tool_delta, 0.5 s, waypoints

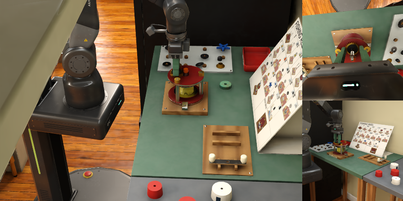R 50 917 1471, -1 100 0, 9 0 100, 43. Base. Camera 1041, -2 58 81, 100 4 0

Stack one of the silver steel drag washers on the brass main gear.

R515513486500500496505 B500500500
